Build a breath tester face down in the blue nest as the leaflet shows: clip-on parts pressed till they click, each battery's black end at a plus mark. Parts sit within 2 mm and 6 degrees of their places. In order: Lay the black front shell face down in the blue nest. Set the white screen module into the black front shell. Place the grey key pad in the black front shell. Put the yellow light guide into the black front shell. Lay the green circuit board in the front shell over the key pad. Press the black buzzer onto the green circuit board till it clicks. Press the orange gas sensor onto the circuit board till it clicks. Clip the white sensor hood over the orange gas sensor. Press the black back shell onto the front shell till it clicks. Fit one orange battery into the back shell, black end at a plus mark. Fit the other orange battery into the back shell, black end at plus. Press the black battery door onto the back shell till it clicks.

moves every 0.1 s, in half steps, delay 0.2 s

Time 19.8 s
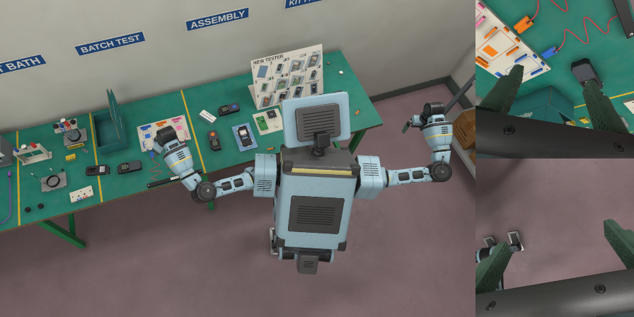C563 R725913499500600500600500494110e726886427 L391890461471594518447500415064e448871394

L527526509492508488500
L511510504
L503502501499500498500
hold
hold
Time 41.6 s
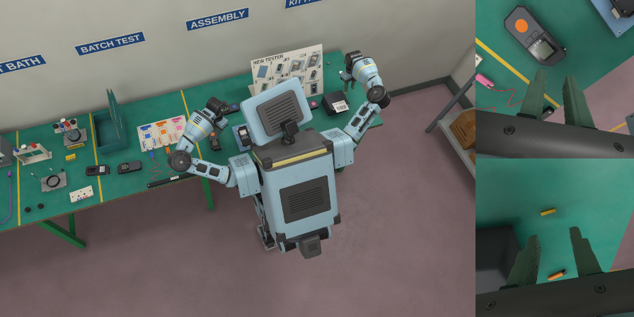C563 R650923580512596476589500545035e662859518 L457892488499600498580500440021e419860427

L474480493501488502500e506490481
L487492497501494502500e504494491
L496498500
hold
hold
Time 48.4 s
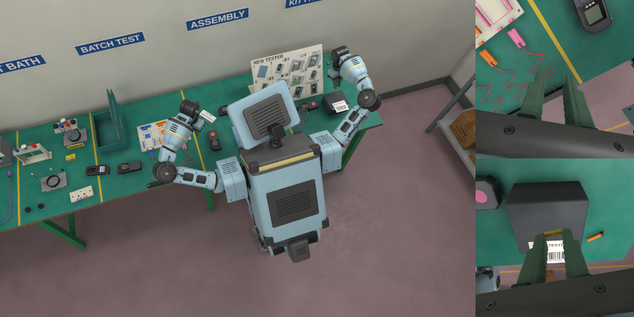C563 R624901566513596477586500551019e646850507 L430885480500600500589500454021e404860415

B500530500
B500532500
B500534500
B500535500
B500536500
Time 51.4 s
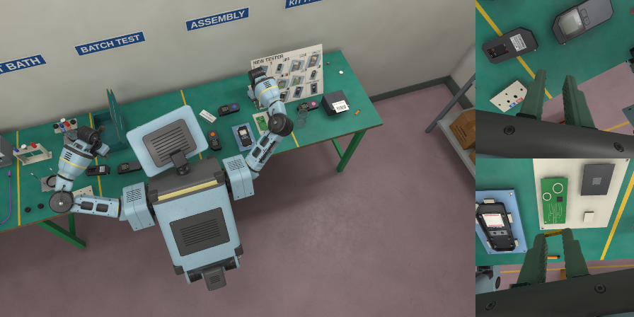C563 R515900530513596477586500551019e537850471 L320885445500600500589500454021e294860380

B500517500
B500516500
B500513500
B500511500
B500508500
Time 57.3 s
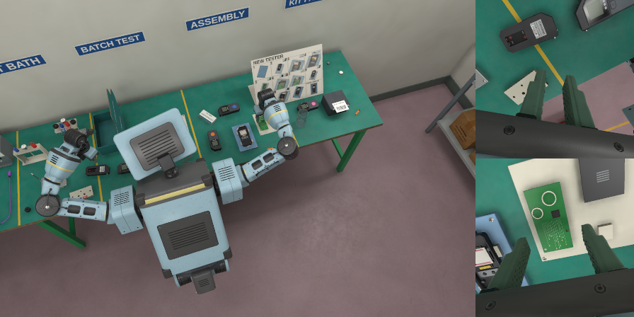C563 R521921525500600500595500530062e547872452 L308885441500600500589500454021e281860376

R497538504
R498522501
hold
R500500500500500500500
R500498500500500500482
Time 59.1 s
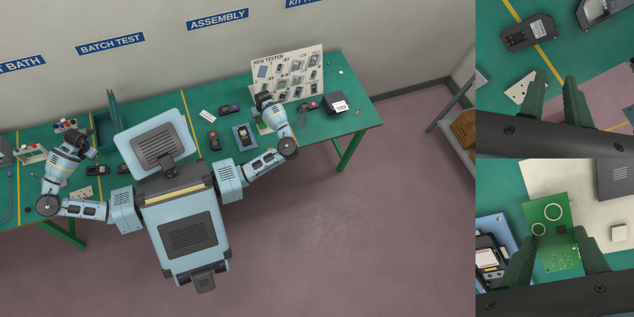C563 R516921522500600500595500531046e547873452 L308885441500600500589500454021e281860376

R427506425
R428518428
R446530446
R469536469498500501500
R487526487
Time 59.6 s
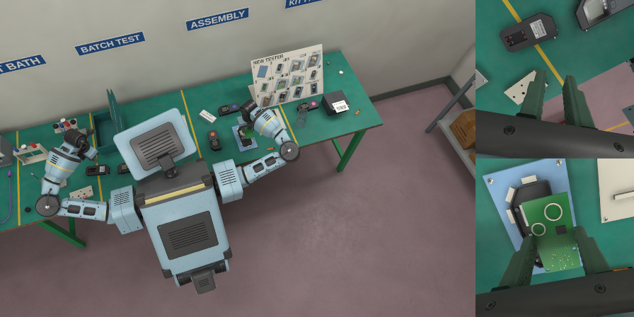C563 R497920504500600501595500531046e549873447 L308885441500600500589500454021e281860376

hold
hold
R500500500
R500504500
R499516503
R499524503
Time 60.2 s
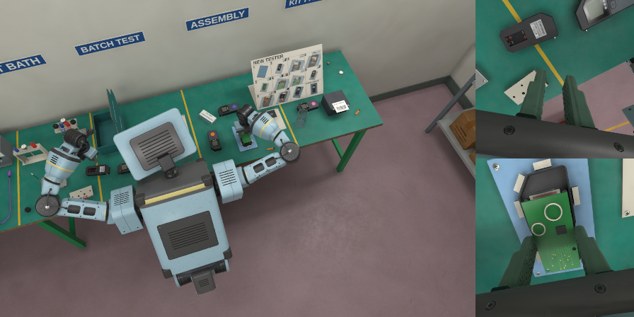C563 R495924501500600500595500531046e550875447 L308885441500600500589500454021e281860376

R498518501
R498506501
hold
hold
R500500500499500498506
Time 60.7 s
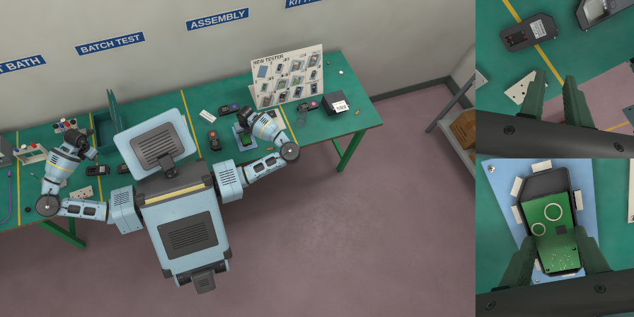C563 R494928502500600500595500531046e550877448 L308885441500600500589500454021e281860376

hold
hold
hold
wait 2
R500482500 L481502503498496501503
R501464502498496501478 L458504505498490501500e504494491
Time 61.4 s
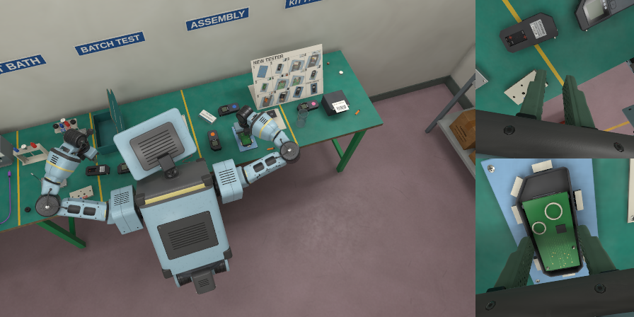C563 R494928502500600500595500531052e550876448 L308885441500600500589500454021e281860376

R503454510495478498500 L433508509496482502500e509486487
R503454519491458496500 L414508512495478503500e514478488
R503456523490446494500 L403512515495476503500e518470496
R504460525490444494500 L400512514495476503500e521464503
R506460526489444492500 L400510514493476504500e523462515
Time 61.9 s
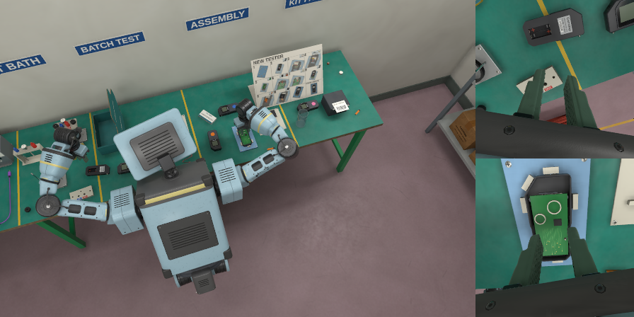C563 R495918504503600495586500551030e546868450 L292886444500600496594499467024e282858374

R506462526490444489500 L400510514493474504500e515474530
R507462528492442488500 L403518515495474503500
R507462528495442489500 L406532513495476503500
R507462528495446489500 L421554513495482503500
R508466525496452488500 L436574512496486502500
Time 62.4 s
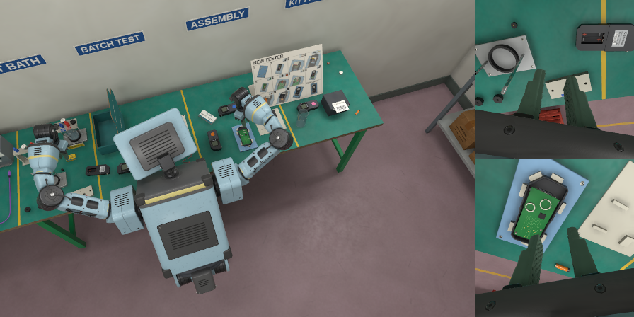C563 R497907512516598491548500588030e537857456 L266890448500600490600499491024e286851379

R504478518498466492500 L451588509498488501500
R503486510500480496500 L461592506498490501500
L467588505498492501500
L470580504498492501500
R500500500500500500500 L479556504
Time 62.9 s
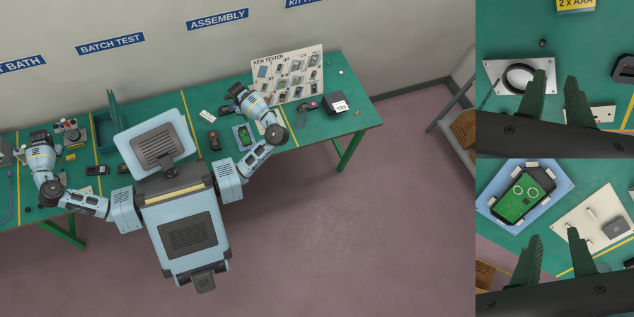C563 R498901516525597495518500598030e532852459 L251912450500599487600500503024e282858387

L490532503500498500500
L496512502
hold
L500500500
hold
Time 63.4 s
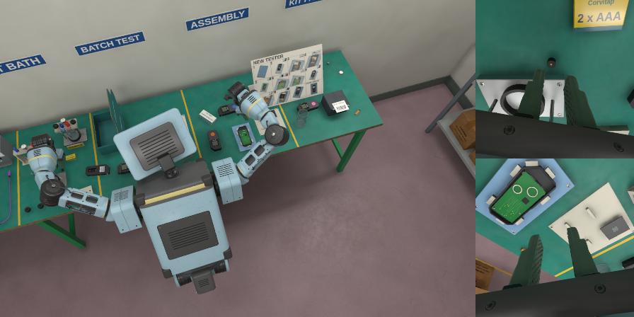C563 R498901516525597495517500598030e532852459 L247922451501599486600500506024e280862390

L499502498
L496520497
L493536495
L493540495
L496532497
L500524500
L500522500
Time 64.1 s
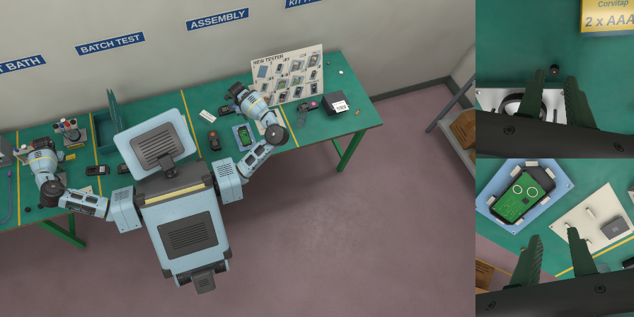C563 R498901516525597495518500598030e532852459 L246928450501599486600500507024e279865390

hold
hold
hold
L498500501
L498494501
hold
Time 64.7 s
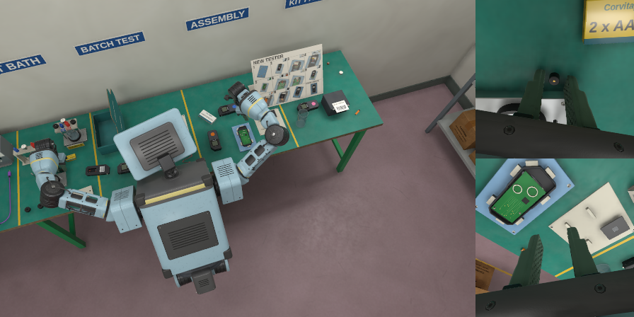C563 R499901516525597495518500598030e532852459 L246932450501599486600500507024e279866390

hold
L500498500500498500485
hold
hold
hold
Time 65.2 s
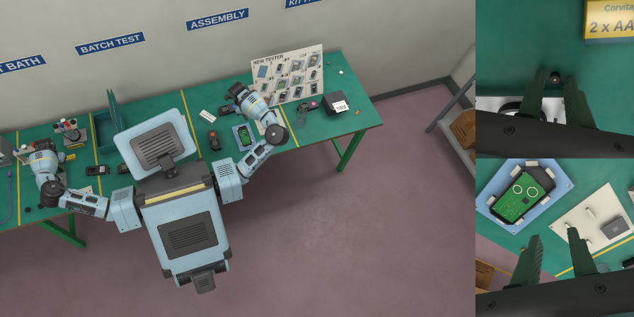C563 R498901516525597495518500598030e532852459 L245931450501599486600500507015e279866390

L500500500500502500497
L500500500500502500497
L500500500500500500500
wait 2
L500482500
L500460500
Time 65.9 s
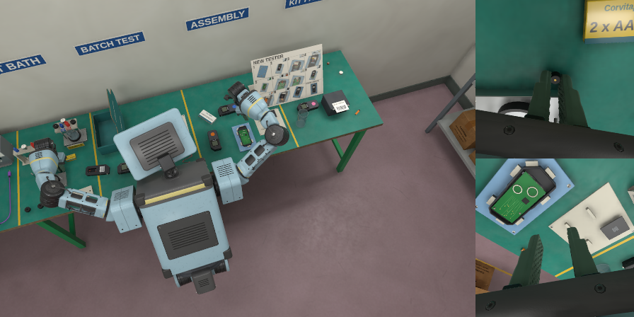C563 R498901516525597495518500598030e532852459 L245931450501599486600500507011e279865390

L503438501
L509426500500502500500
L530424501498510501500e513474489
L553430498498520501500
L571442489500530500500
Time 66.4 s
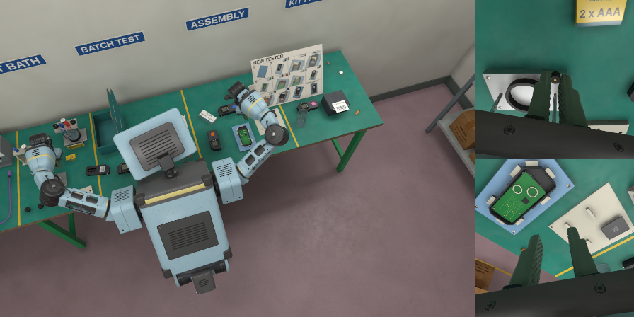C563 R498901516525597495518500598030e532852459 L247917450501599486600500505011e281861390

L578456477499540498500
L573468459499548498500
L566474445499552498500
L557480436499552498500e498518425
L549486437499550498500e507510429
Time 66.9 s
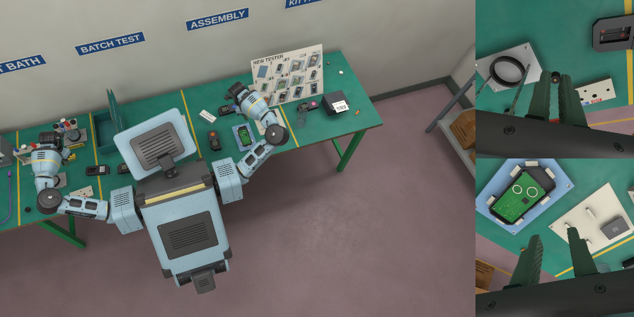C563 R498901516525597495518500598030e532852459 L266904444495599487595501470011e283857378

L538490450499538498500e511502445
L524494468497524499500e512494465
L510498484497512499500e508492485
Le504496494
hold
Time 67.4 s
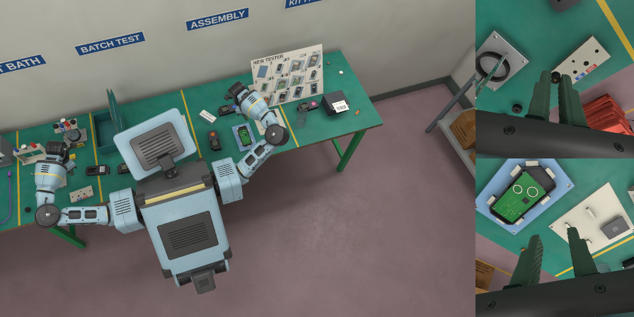C563 R498900516525597495518500598030e532852459 L276901431491599489579501439011e284859361

hold
hold
B500497501
B500494501
L503500501 B499490502
B499486503
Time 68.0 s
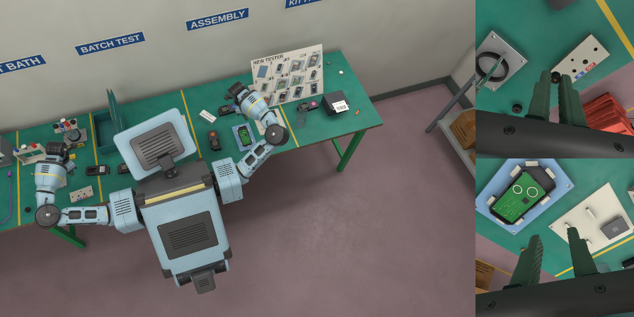C563 R498900517526597495517500598030e532852459 L276901430491599489579500439011e285858361

B499483503
B499480504
B498478505
B498475505
B498472505
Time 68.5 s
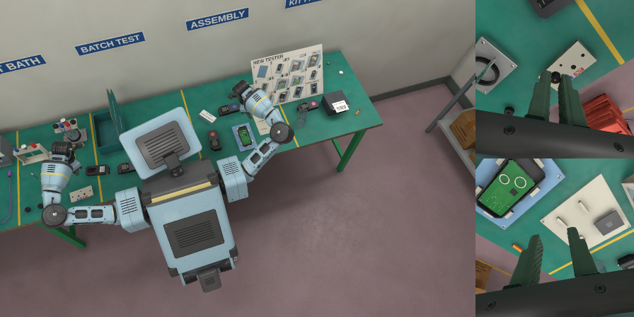C563 R505901519526597496516500599030e539852462 L283901431491599488580500440011e292858362

B498470506
B498468507
B498466507
B498464507
B498463507
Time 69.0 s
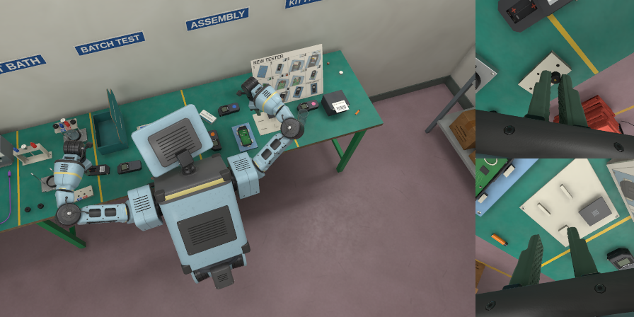C563 R516901525526597496514500599030e552852468 L297901432492599488581500442011e308858362

B498462507
B498461508
B498461508
B498461508
B497461508
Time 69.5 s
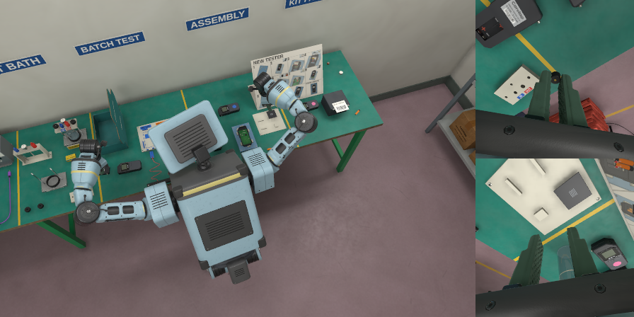C563 R532901533526597497511500599030e569852477 L315901433492599488583500444011e328858365

B497462508
B498463507
B498464507
B498465507
B498467507
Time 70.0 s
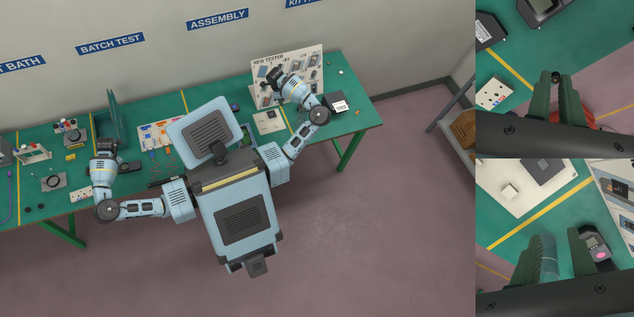C563 R548901541526597498509500600030e586852487 L334901436492599488584500446011e348858367

B498468506
B498471506
B498473505
B499476505
B499479504
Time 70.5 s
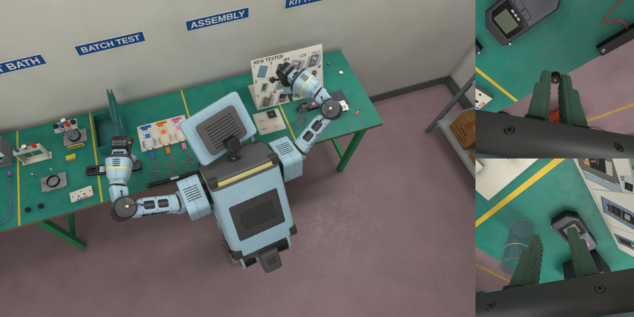C563 R561901549526597498506500600030e601852495 L350901438493599488586500448011e366858370

B499482504
B499485503
B499488503
B499491502
B500495501
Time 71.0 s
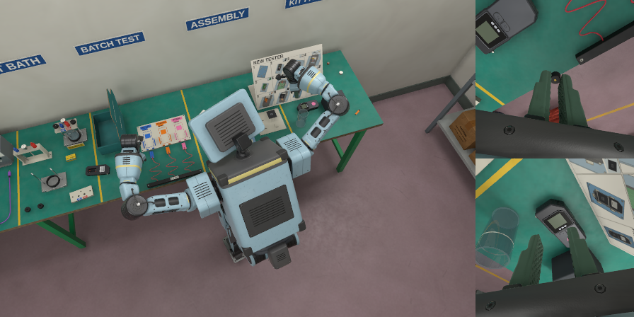C563 R569901554526597499504500600030e610852501 L359901440493599487586500450011e377858372

B500498500
B500498500
B499495501
B498491502
B497487502
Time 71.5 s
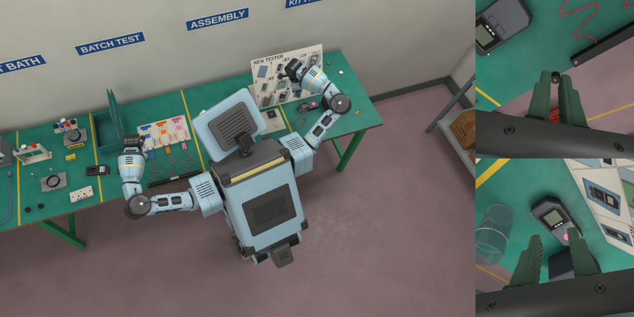C563 R570901555526597499504500600030e612852502 L362901440493599487587500450011e379858372

B497484503
B496481504
B496479504
B495476504
B495473505
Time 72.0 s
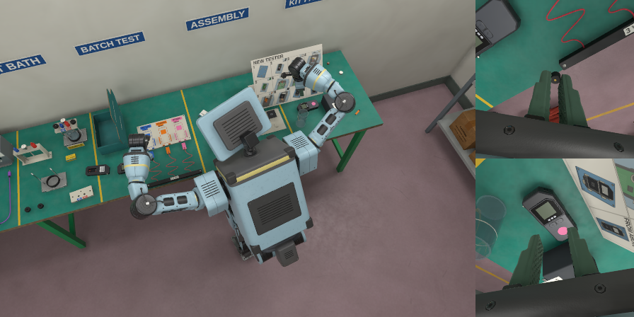C563 R576901558526597499503500600030e618852505 L368901440493599487587500451011e387858373

B494470506
B494468506
B493467506
B493465507
B493463507
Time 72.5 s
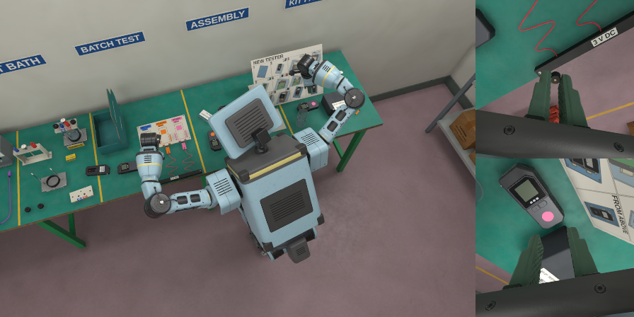C563 R588901563526597500501500600030e631852511 L383901441493599487588500453011e402858374

B493462507
B493462507
B493461508
B492461508
B492461508
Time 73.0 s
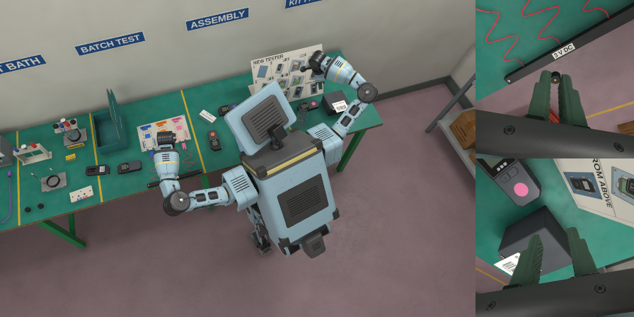C563 R604901570526597500499500600030e648852519 L402901443493599487589500455011e423858377

B492461507
B493462507
B493464507
B493465507
B493466506
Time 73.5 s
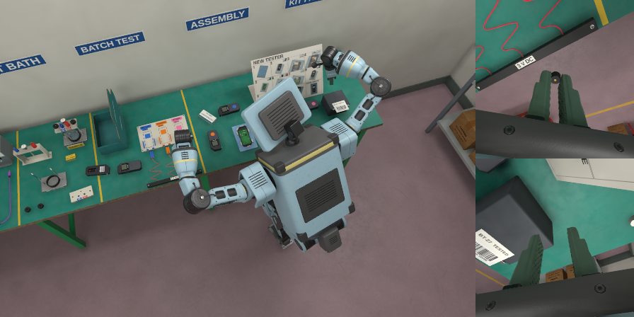C563 R620901578526597501496500600030e665852529 L421901446494599487591500458011e445858380

B494468506
B494470506
B495473506
B495476505
B496478504
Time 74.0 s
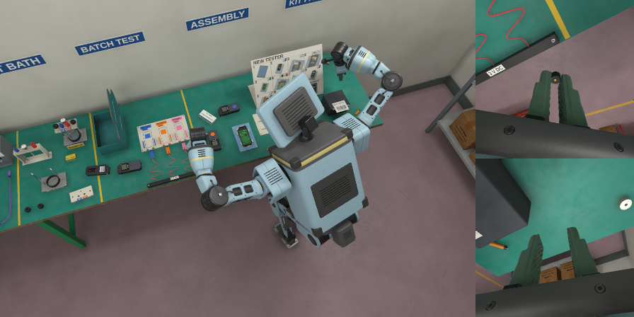C563 R633901585526597502493500600030e680852537 L438901448494599487592500460011e463858382

B496481503
B497484503
B498488502
B498491502
B499495501
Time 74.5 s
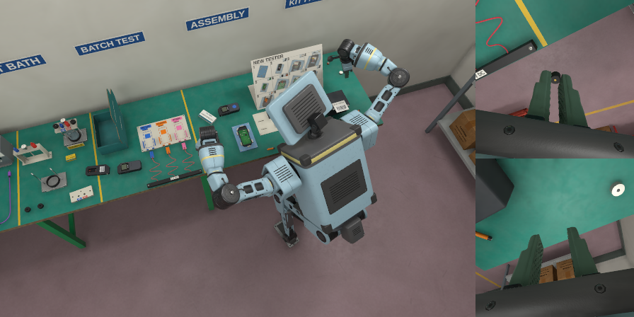C563 R642901590526597502492500600030e689852543 L449901450494599487592500461011e475858385

hold
hold
hold
hold
hold
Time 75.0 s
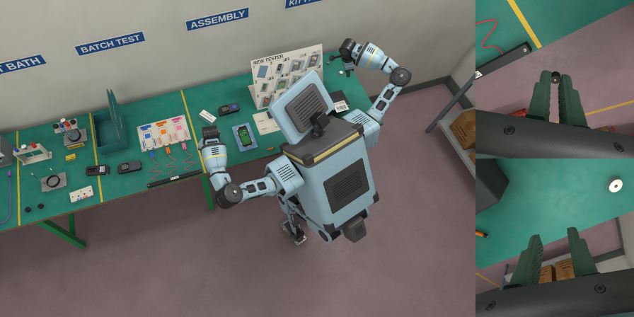C563 R643901591526597502491500600030e691852544 L451901450494599487592500462011e477858385

R495506516500492500500 L510504515
R491514536500484500500 L522510531
R485524559500472500500 L538518555
R481532574500464500500 L553524574
R479536582500460500500 L558526585
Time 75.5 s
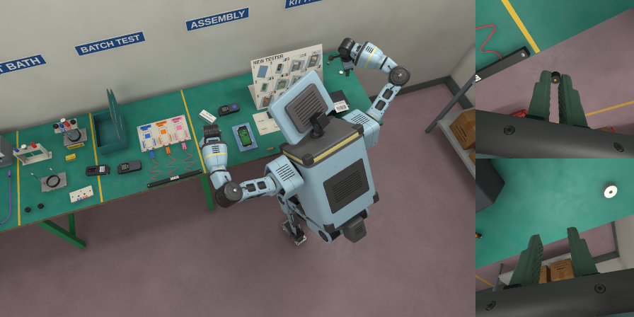C563 R643902594526597503486500599030e689852545 L453902453494599487592500462011e477856387

R477536588503458501500 L562528588502502499500
R475534589503458501500 L564528587
R474534587503458501500 L564528589
R476538586503458501500 L563528589e496488589
R479542580501462502500 L563528589e479514589
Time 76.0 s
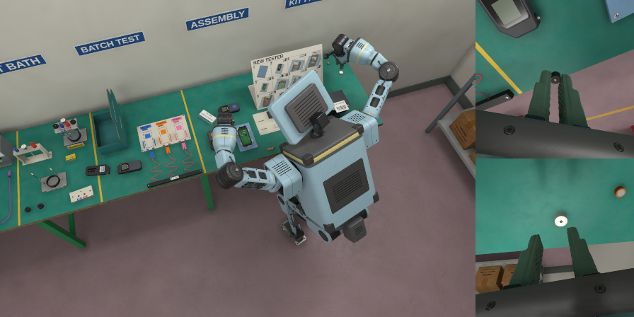C563 R637911616523597512451501587030e679855555 L469909475494599486592500461011e478845406

R484538557500472500500 L560528589e476526590
R489530537502482499500 L558530585e479530589
R496518518503490501500 L547532566502502499500e484532571
R498506505 L530532543e486530547
L514518520e490518521
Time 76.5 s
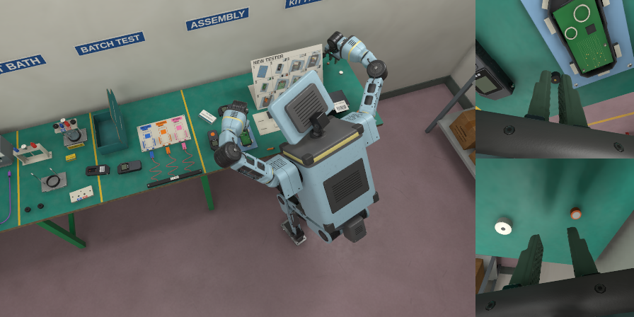C563 R632921634518597518428501569030e669862562 L486916498494599486592500461011e475847432

hold
L500500500
L500502500502500499500
hold
hold
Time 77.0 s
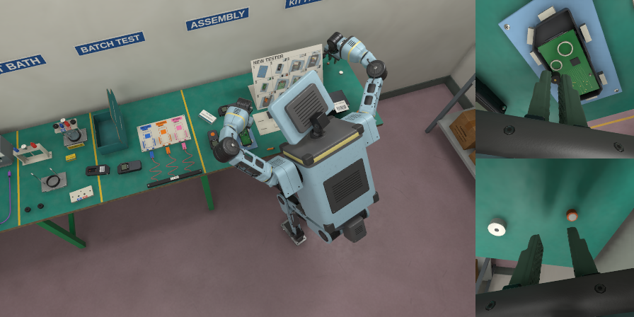C563 R632922634517597519427500568030e669862563 L490920504495599487592500460011e473851438

L500512500e491514504
L501524502e483528506
L501528502e488522508
L500522500e494512505
L502516499e496508504
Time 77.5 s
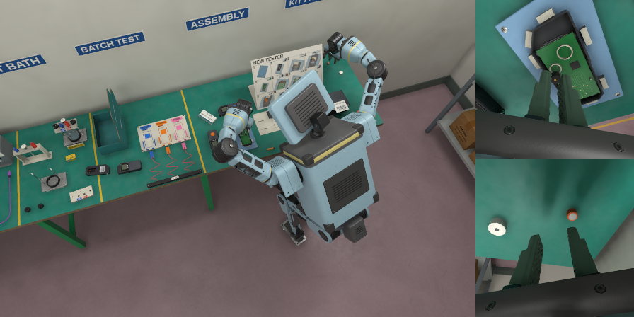C563 R632922634517597519427500568030e669862563 L490923504495599487592500460011e471854439

L500514500
L500514500500500500500
hold
hold
L500504500
L500498500
